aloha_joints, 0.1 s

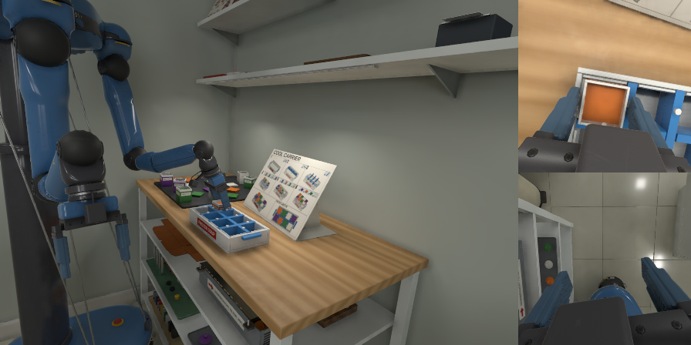R joints 50 -6 128 0 -104 0, 309 -488 926, 20 -24 -95, -76 -65 0, 94. L joints -26 11 98 -18 -96 52, 526 78 875, 32 19 -93, 51 -86 0, 66. Torso joints 700. Base. Camera 563 -1026 1232, 9 97 -20, 99 -8 6
[-0.449, 0.185, 1.716, -0.319, -1.675, 0.913, 0.70, 0.871, -0.105, 2.242, -0.003, -1.822, -0.003, 1.00, 0.700, 0.000, 0.000, 0.000]

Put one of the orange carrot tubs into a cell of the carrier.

[-0.449, 0.184, 1.723, -0.319, -1.681, 0.911, 0.75, 0.871, -0.106, 2.242, -0.002, -1.821, -0.003, 1.00, 0.700, 0.000, 0.000, 0.000]
